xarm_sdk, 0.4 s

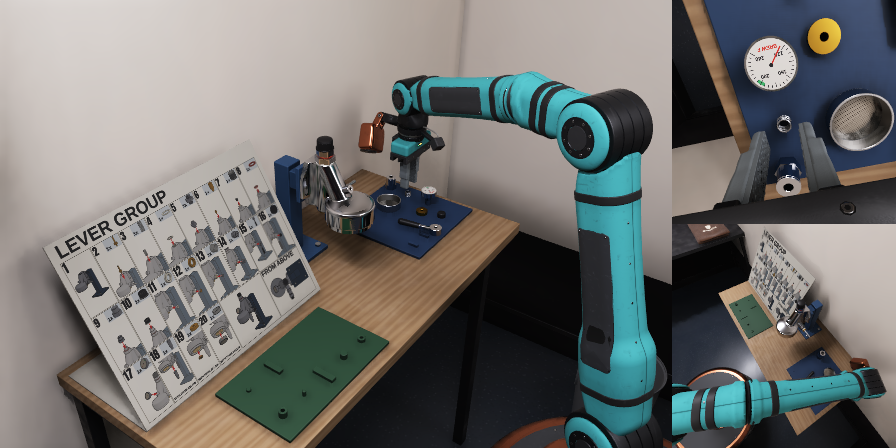R 767 -48 52, 0 0 -100, -35 94 0, 28. Base. Camera -399 919 906, 70 -45 -55, -55 -84 -1
arm.set_servo_cartesian([767.0, -47.9, 52.4, 179.9, 0.3, -159.8])
arm.set_gripper_position(213)
base.move(0.0, 0.0, 0.0)

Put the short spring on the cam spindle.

arm.set_servo_cartesian([766.6, -47.1, 39.2, 179.9, 0.3, -159.8])
base.move(-0.1, 0.0, 0.0)
